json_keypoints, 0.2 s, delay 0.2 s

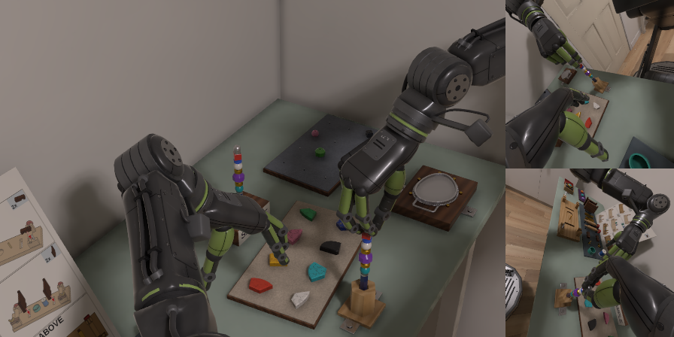R 408 -70 172, -1 0 -100, 40 92 0, 1, tips 15 40 124, 23 50 124, 7 62 126, -10 42 56, -22 42 51. L 517 81 137, -2 0 -100, 42 91 -1, 96, tips 15 12 123, 21 -106 124, 4 -106 125, -13 -107 122, -28 -104 102. Base. Camera 52 590 789, 54 -62 -57, -77 -64 -3
{"right": {"points": [409.6, -70.4, 291.7, 403.8, -79.5, 171.7, 412.1, -60.3, 171.7], "thumb": [15.4, 40.1, 123.7], "index": [22.7, 50.4, 123.6], "middle": [6.8, 61.7, 126.1], "ring": [-10.0, 41.7, 56.4], "little": [-21.8, 41.6, 50.9]}, "left": {"points": [519.0, 81.0, 257.3, 541.0, 133.6, 136.8, 492.3, 28.3, 137.8], "thumb": [15.1, 12.0, 123.1], "index": [21.1, -105.7, 124.2], "middle": [4.0, -106.2, 125.3], "ring": [-12.5, -106.9, 121.6], "little": [-28.1, -104.4, 102.2]}, "base": [0.0, 0.0, 0.000]}

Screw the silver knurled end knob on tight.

{"right": {"points": [410.4, -70.7, 290.4, 400.3, -75.3, 170.5, 417.3, -64.9, 170.3], "thumb": [15.4, 43.0, 122.5], "index": [23.4, 52.7, 124.4], "middle": [5.8, 55.3, 123.6], "ring": [-10.0, 42.8, 56.7], "little": [-21.3, 41.2, 51.0]}, "left": {"points": [519.6, 81.2, 256.8, 541.5, 133.8, 136.4, 492.9, 28.5, 137.4]}}
